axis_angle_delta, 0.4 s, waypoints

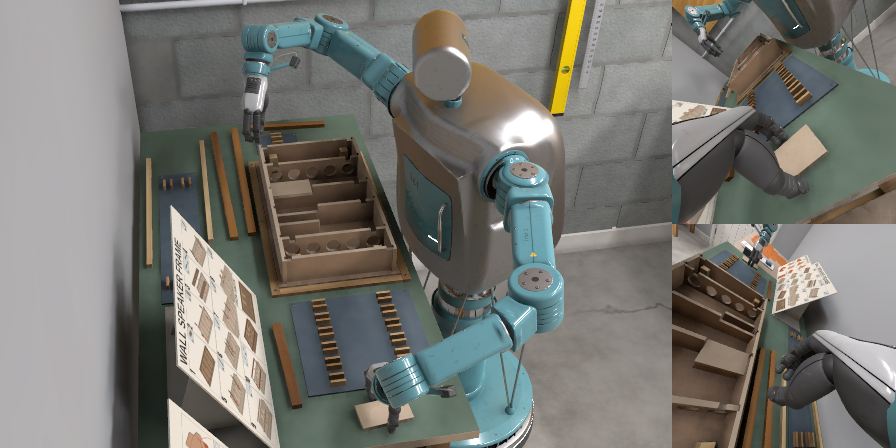R 423 -331 172, 0 0 -100, 64 77 0, 22, tips 15 28 125, 21 65 126, 4 65 125. L 499 418 10, 0 0 -100, 19 98 0, 66, tips 15 -7 125, 21 -87 126, 4 -87 125. Base. Camera 1039 1253 1197, -37 -70 -61, -89 46 1

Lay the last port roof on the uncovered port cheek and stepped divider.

right gripper: 2.2; thumb: 0.0 0.0 0.0; index: 0.0 0.0 0.0; middle: 0.0 0.0 0.0
left position: 0.1 0.0 -0.3; rotation: -0.13 -0.99 0.09 0.1; gripper: 5.2; thumb: 0.0 -0.7 0.0; index: 0.0 0.5 0.0; middle: 0.0 0.6 0.0
base: 0.0 0.0 0.0
